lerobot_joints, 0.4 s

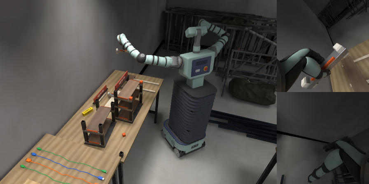R joints 88 94 -46 114 122 -103 78, 468 -309 470, -1 0 -100, 100 0 -1, 81, tips 13 -10 103, 18 89 104, 3 90 105. L joints 62 93 -27 62 140 -102 -4, 500 553 432, 0 0 -100, -90 44 0, 20, tips 13 -23 104, 17 -55 106, 4 -56 105. Torso joints 236. Base. Camera -1330 1292 1336, 73 -36 -59, -44 -90 1
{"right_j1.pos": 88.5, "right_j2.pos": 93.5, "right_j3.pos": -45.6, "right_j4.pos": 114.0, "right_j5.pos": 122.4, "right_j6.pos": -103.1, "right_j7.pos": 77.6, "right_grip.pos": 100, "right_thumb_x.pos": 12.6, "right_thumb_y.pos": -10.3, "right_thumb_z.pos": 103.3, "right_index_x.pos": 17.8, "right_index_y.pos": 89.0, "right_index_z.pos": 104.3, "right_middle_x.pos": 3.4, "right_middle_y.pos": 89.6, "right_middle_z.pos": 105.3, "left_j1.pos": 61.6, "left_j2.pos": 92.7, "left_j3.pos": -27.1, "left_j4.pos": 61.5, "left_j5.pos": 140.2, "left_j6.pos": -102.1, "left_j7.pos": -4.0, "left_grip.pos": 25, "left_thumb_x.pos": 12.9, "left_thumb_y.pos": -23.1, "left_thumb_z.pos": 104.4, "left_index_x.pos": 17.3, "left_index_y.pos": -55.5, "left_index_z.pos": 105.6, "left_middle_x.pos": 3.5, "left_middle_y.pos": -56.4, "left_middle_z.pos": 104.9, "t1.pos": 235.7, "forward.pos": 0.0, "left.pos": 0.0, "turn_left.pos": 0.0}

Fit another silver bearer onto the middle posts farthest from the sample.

{"right_j1.pos": 88.6, "right_j2.pos": 93.5, "right_j3.pos": -45.6, "right_j4.pos": 114.1, "right_j5.pos": 122.4, "right_j6.pos": -103.2, "right_j7.pos": 77.7, "right_grip.pos": 100, "right_thumb_x.pos": 12.6, "right_thumb_y.pos": -10.3, "right_thumb_z.pos": 103.3, "right_index_x.pos": 17.8, "right_index_y.pos": 89.0, "right_index_z.pos": 104.3, "right_middle_x.pos": 3.4, "right_middle_y.pos": 89.6, "right_middle_z.pos": 105.3, "left_j1.pos": 61.6, "left_j2.pos": 92.8, "left_j3.pos": -27.1, "left_j4.pos": 61.4, "left_j5.pos": 140.3, "left_j6.pos": -102.2, "left_j7.pos": -4.1, "left_grip.pos": 7, "left_thumb_x.pos": 14.7, "left_thumb_y.pos": -38.3, "left_thumb_z.pos": 100.1, "left_index_x.pos": 16.9, "left_index_y.pos": -43.9, "left_index_z.pos": 102.2, "left_middle_x.pos": 3.7, "left_middle_y.pos": -52.3, "left_middle_z.pos": 103.5, "t1.pos": 235.8, "forward.pos": -60.3, "left.pos": 63.2, "turn_left.pos": 1.7}
